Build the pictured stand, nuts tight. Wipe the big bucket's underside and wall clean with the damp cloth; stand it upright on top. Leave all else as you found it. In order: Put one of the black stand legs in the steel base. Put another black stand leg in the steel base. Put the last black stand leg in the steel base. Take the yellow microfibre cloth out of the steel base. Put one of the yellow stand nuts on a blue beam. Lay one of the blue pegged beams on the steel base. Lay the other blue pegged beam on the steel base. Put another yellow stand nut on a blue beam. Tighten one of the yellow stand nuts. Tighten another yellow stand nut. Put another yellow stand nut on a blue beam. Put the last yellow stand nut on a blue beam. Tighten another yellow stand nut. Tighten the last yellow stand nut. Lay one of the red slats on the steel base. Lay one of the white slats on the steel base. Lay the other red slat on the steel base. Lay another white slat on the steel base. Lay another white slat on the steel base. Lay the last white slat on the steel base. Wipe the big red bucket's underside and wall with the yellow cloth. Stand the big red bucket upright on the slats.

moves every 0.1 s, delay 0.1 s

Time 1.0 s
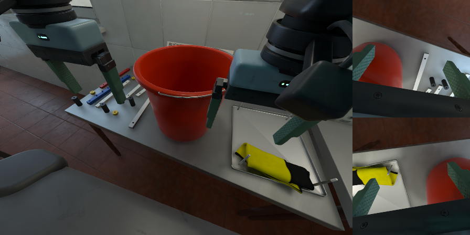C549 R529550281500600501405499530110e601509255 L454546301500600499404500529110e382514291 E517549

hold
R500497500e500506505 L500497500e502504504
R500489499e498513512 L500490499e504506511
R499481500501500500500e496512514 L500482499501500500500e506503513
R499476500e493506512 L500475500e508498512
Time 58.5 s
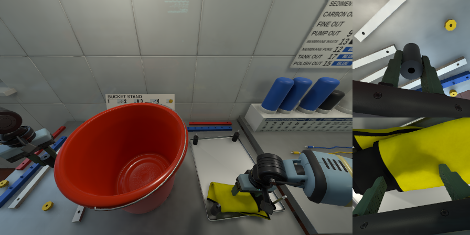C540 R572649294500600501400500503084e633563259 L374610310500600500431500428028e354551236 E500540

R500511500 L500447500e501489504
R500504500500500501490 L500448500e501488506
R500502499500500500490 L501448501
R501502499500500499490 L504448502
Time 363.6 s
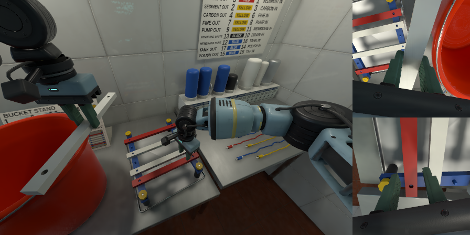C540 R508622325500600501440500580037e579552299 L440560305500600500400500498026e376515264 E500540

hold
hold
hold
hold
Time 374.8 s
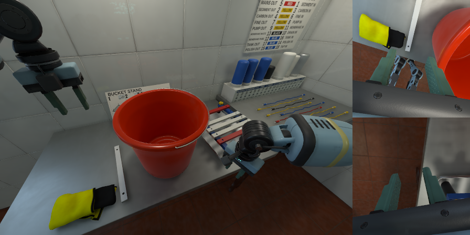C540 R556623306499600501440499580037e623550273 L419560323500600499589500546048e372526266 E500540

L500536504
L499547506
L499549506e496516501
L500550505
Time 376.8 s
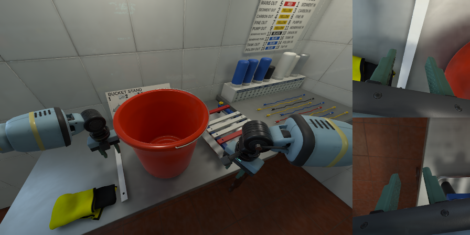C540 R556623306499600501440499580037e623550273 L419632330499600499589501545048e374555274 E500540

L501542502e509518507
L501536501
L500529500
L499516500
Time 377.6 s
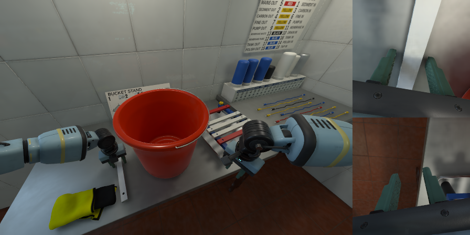C540 R556623306499600501440499580037e624550273 L420658331500600500589500545048e380565278 E500540

hold
hold
L501497499
L501482498
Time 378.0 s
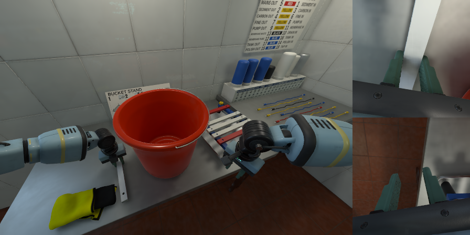C540 R556623306499600501440499580037e624550273 L420658331500600499589500545026e380565278 E500540

L500464498
L499454494
L500450489e486475489
L500449488e487474488
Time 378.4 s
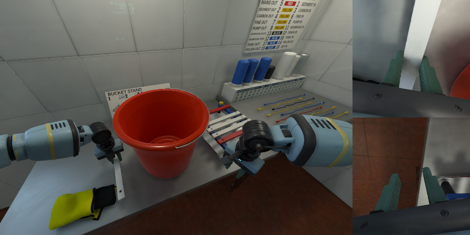C540 R556623306499600501440499580037e624550273 L420645329500600500589500545026e375560275 E500540

L500449488e488478487
L500450488e490480488
L500451488e491481488
L500448488e491481487
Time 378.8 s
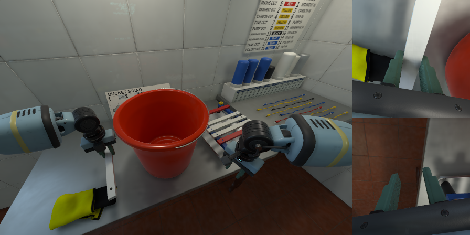C540 R556623306499600501440499580037e624550273 L420624324500600500589500545026e370550269 E500540

L500449488e493483489
L499450488e495482490
L500449488
L500449488
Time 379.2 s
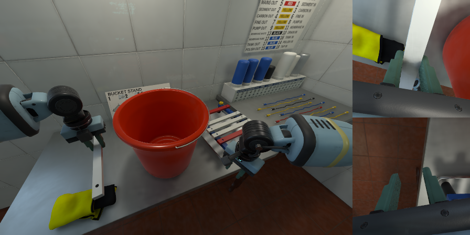C540 R556623306499600501440499580037e624550273 L420604319500600500589500546026e367542264 E500540

L500451488
L502448489
L505450490e505479499
L512451494
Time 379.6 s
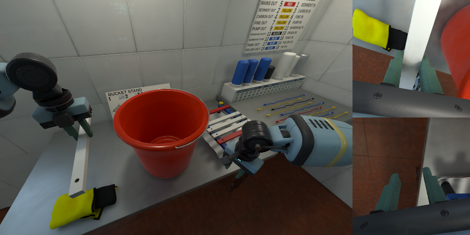C540 R556624306500600501440499580037e623550274 L420579314500600500589500546026e366536261 E500540

L521457500
L532471511
L539488522
L537497533e534489532
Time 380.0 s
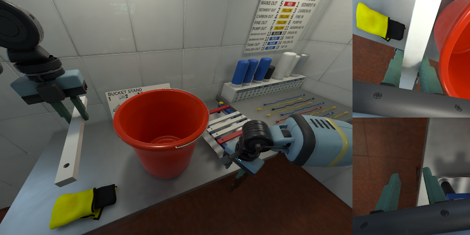C540 R556623306499600501440499580037e624550274 L429561314500600500589500546026e373526267 E500540

L531499540e536491530
L525500544e536495528
L520501546e537497526
L515500541
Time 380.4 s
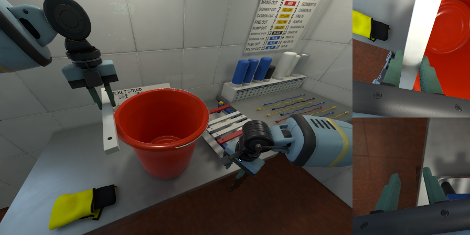C540 R556623306500600501440499580037e624550273 L442560328500600499589501546026e388522280 E500540

L510501532
L505500518501500500490
hold
hold
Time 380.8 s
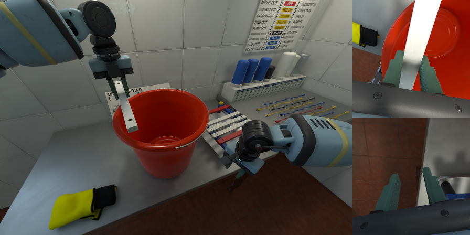C540 R556623306500600501440499580037e623550273 L448560344500600499589501546026e400522287 E500540

hold
hold
hold
L500499500
hold
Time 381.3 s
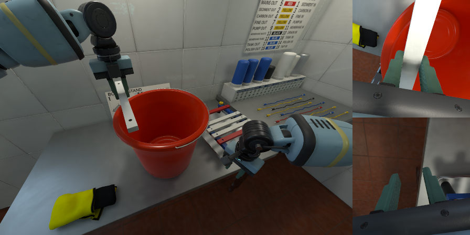C540 R556623306499600501440499580037e624550273 L448561345500600500589500546025e400522287 E500540

B501498500
B501496501
B502494501
B503492501
B504489502
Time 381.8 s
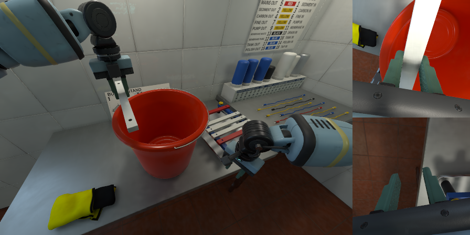C540 R556623306500600501440499580037e624550273 L448560345500600500589500546025e400522287 E500540

B504487503
B505484503
B506482503
B507480503
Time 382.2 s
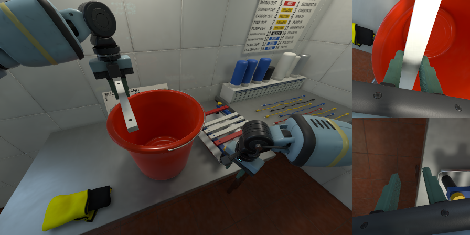C540 R556623306500600501440499580037e625550274 L448560345500600500589500546025e401522287 E500540

B508478503
B508476504
B509474505
B509472505
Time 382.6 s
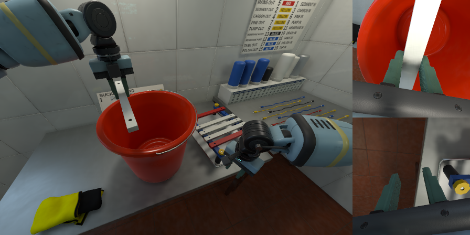C540 R556623306500600501440499580037e624550273 L448560345500600500589500546025e400522287 E500540

B510471505
B511469505
B511467506
B511466506
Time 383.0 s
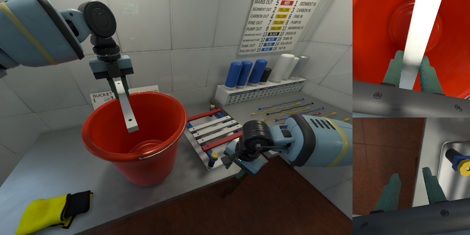C540 R556623306500600501440499580037e624550273 L448560345500600500589500546025e400522287 E500540

B512465506
B513464506
B513463506
B513462506
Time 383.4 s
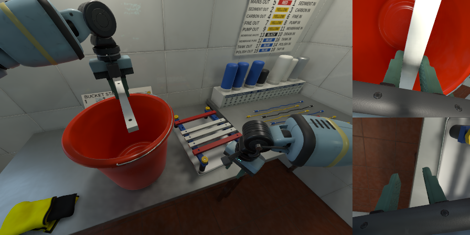C540 R556623306500600501440499580037e624550274 L448560345500600500589500546025e400522287 E500540

B513462507
B513461507
B513461507
B514460507
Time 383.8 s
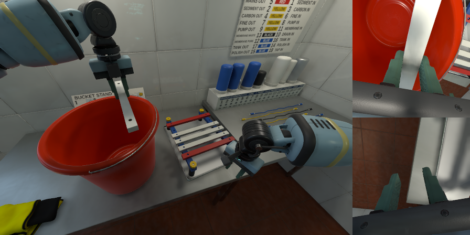C540 R556623306499600501440499580037e625550274 L448560345500600500589500546025e402522288 E500540

B514461507
B513461506
B513461506
B513461507
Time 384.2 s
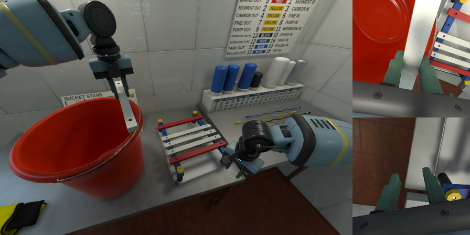C540 R556623306499600501440499580037e625550274 L448560345500600500589500546025e402522288 E500540

B513462507
B513463506
B513464506
B512465506
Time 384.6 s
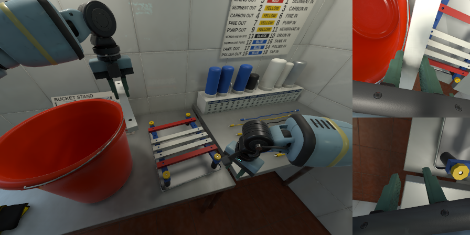C540 R556623306499600501440499580037e623550273 L448560345500600500589500546025e400522287 E500540

B511466506
B511467506
B511469506
B511470505
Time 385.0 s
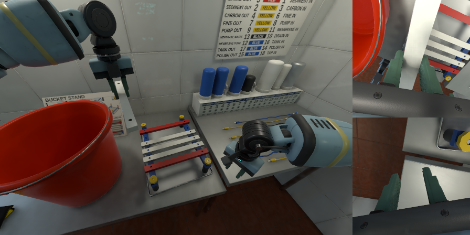C540 R556623306499600501440499580037e623550273 L448560345500600500589500546025e400522287 E500540

B510472504
B509474504
B508476504
B507477504
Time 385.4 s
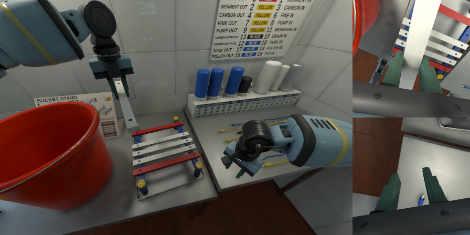C540 R556623306499600501440499580037e623550273 L448560345500600500589500546025e400522287 E500540

B507479504
B506482503
B505484503
B505487503
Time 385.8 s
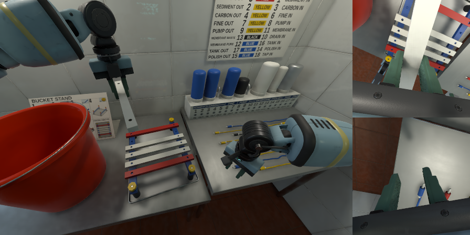C540 R556623306499600501440499580037e623550273 L448560345500600500589500546025e399522287 E500540

B504489502
B503491501
B502493501
hold
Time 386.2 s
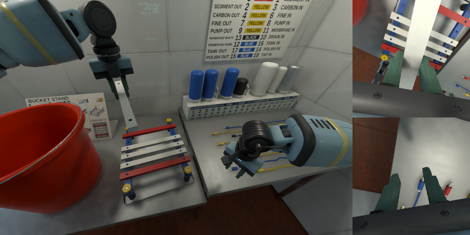C540 R556623306499600501440499580037e623550273 L448560345500600500589500546025e400522287 E500540

B500499500
hold
hold
hold
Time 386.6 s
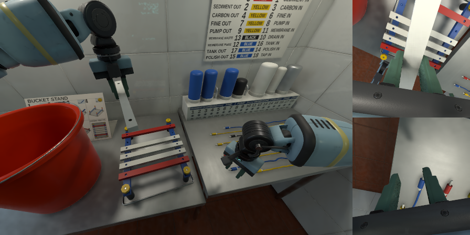C540 R556623306499600501440499580037e624550273 L448560345500600500589500546025e400522287 E500540

hold
hold
hold
L501503501500493500500
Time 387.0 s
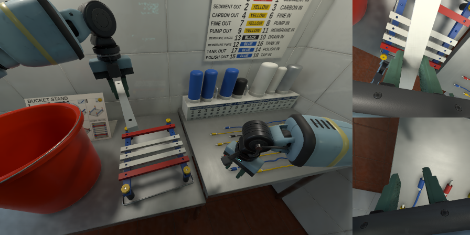C540 R556623306499600501440499580037e624550273 L448560345500600500589500546025e400522287 E500540

L503507502500486500500
L503510502500483500500
L503510502500482500500
L503510502500481500500
